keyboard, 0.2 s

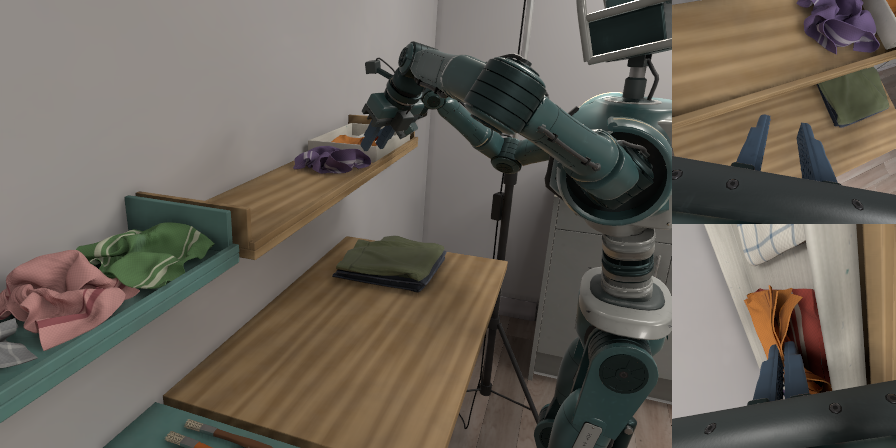R 104 290 1577, -74 58 35, 52 82 -25, 4. L 81 230 1153, -34 81 48, 81 0 58, 31. Base. Camera 1509, 0 33 94, 100 -1 0

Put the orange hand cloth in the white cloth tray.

R> d1 f5 s1 k1 e1 l1 x4
